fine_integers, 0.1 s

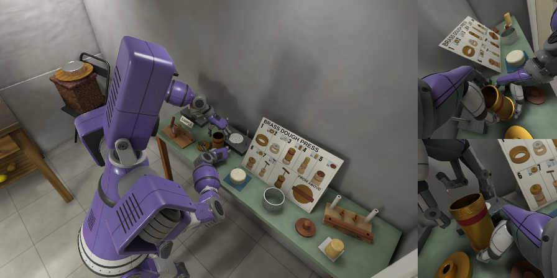R 515 213 869, 32 71 -63, 91 -41 0, 64, tips 15 6 125, 24 85 125, 7 85 125, -10 43 55. L 517 219 965, 0 1 -100, -62 79 0, 72, tips 15 -3 125, 23 -90 126, 6 -90 126, -10 -40 66. Base. Camera -5 -516 1854, 38 60 -71, 84 -54 -1
51512,21285,86851,-20859,-13466,-9916,6399,1454,569,12460,2393,8462,12549,704,8474,12527,-1024,4325,5538,51715,21902,96494,-10205,29639,92,7165,1526,-324,12457,2345,-9021,12563,590,-8957,12572,-1003,-3989,6630,0,0,0

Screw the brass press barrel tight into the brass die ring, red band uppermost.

51534,21293,86775,-20867,-13454,-9904,4912,1573,4455,11764,2189,6413,12316,630,6539,12173,-1022,4329,5530,51704,21891,96494,-14022,28125,29,7182,1464,-236,12458,2344,-9029,12561,588,-8939,12570,-1000,-3990,6553,-8,-5,-2
